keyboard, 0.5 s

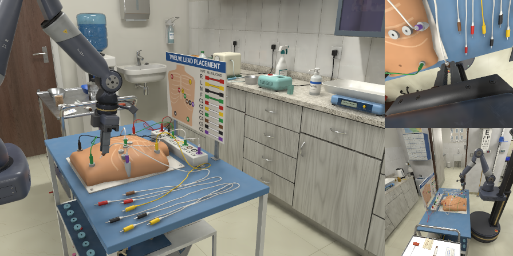R -288 405 984, -13 99 -7, 53 0 -85, 10. Base. Camera 563, 0 32 95, 100 1 0

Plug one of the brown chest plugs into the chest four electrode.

> a1 r42 w37 i11 q5 l16 x10
